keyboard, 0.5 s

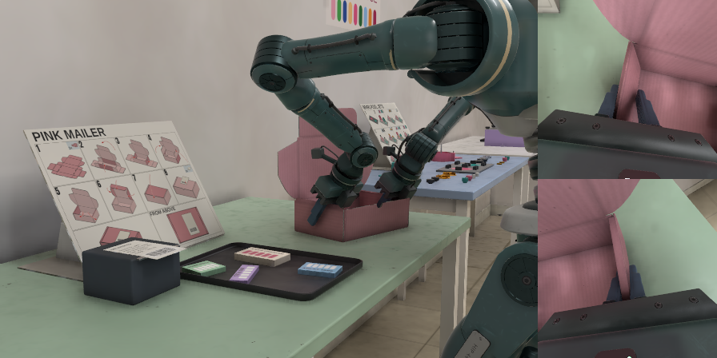R 283 298 1534, -37 82 45, 76 -1 65, 9. L 115 286 1393, -39 81 45, 76 0 65, 32. Base. Camera 326, 0 14 99, 100 1 0

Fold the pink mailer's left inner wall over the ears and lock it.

R> x9 L> a7 f1 s6 x31 B 0 0 -0.1
